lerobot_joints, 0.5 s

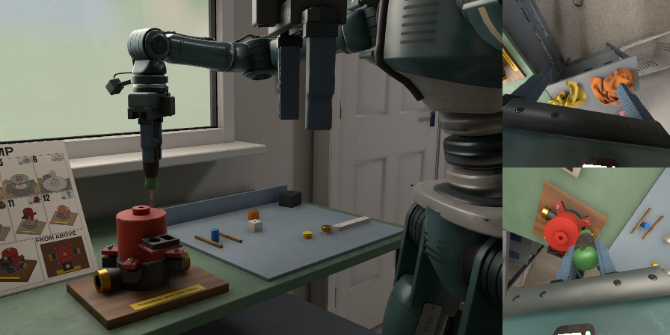R joints 73 42 -73 86 77 -94 -122, 522 -239 251, 0 1 -100, -30 -96 -1, 31. L joints 102 72 -90 127 100 -97 56, 345 282 365, 0 0 -100, 0 100 0, 110. Torso joints 494. Base. Camera 451 739 393, -12 -98 -17, -99 13 0
{"right_j1.pos": 73.1, "right_j2.pos": 42.1, "right_j3.pos": -73.5, "right_j4.pos": 85.6, "right_j5.pos": 77.4, "right_j6.pos": -93.7, "right_j7.pos": -121.5, "right_grip.pos": 28, "left_j1.pos": 102.3, "left_j2.pos": 72.0, "left_j3.pos": -90.1, "left_j4.pos": 127.3, "left_j5.pos": 100.1, "left_j6.pos": -96.9, "left_j7.pos": 55.9, "left_grip.pos": 100, "t1.pos": 493.7, "forward.pos": 0.0, "left.pos": 0.0, "turn_left.pos": 0.0}

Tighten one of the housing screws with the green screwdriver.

{"right_j1.pos": 70.3, "right_j2.pos": 40.9, "right_j3.pos": -69.3, "right_j4.pos": 85.5, "right_j5.pos": 74.4, "right_j6.pos": -95.6, "right_j7.pos": -52.4, "right_grip.pos": 20, "left_j1.pos": 102.3, "left_j2.pos": 71.9, "left_j3.pos": -90.0, "left_j4.pos": 127.2, "left_j5.pos": 100.2, "left_j6.pos": -96.9, "left_j7.pos": 55.9, "left_grip.pos": 100, "t1.pos": 493.4, "forward.pos": -0.2, "left.pos": 0.1, "turn_left.pos": 0.0}
